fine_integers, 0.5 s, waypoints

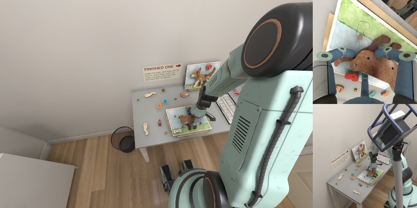R 325 -120 27, 0 0 -100, 2 100 0, 51, tips 0 -33 135, 29 17 135, -29 17 134. Base. Camera 46 195 665, 57 -12 -81, -21 -98 0
32458,-11969,2651,-298,-31406,54,5076,0,-3340,13483,2919,1660,13462,-2868,1667,13437,0,0,0

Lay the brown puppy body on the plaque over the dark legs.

32927,-11972,2646,-301,-31407,53,5076,0,-3370,13415,2907,1660,13459,-2874,1643,13459,-5,-11,1
